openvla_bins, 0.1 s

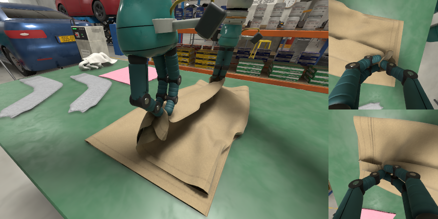R 191 -124 445, -2 80 60, -34 56 -75, 0, tips 0 -3 143, 12 9 145, -12 6 146. L -9 0 213, 7 84 53, -49 49 -72, 0, tips 0 2 142, 12 -12 146, -12 -14 145. Base. Head 0 34. Camera 1049, 0 -83 -56

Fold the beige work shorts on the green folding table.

125 128 130 129 129 127 0 128 128 128 128 128 128 128 128 128 125 130 131 128 128 128 0 128 128 128 128 128 128 128 128 128 128 128 128 128 128
